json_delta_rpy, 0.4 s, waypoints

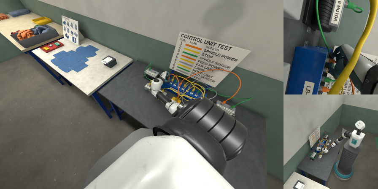R 360 -638 103, -40 -82 -42, 86 -49 13, 1, tips 14 36 105, 19 59 108, 7 45 62, -10 44 56, -22 42 51. Base. Head -39 55. Camera 46 -50 730, 44 -36 -82, -63 -77 0

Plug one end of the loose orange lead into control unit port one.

{"arm": {"position": {"x": 0.2, "y": 0.3, "z": 1.1}, "rotation": {"roll": 0.0, "pitch": 0.8, "yaw": -0.1}, "grip": 0.00, "thumb": {"thumb_x": 6.0, "thumb_y": 21.8, "thumb_z": -13.8}, "index": {"index_x": 4.1, "index_y": -21.1, "index_z": -14.0}, "middle": {"middle_x": 0.0, "middle_y": 0.0, "middle_z": 0.1}, "ring": {"ring_x": 0.0, "ring_y": -1.0, "ring_z": 0.0}, "little": {"little_x": -0.4, "little_y": 0.2, "little_z": -0.7}}, "base": {"forward": -0.2, "left": 0.1, "turn_left": 0.0}}
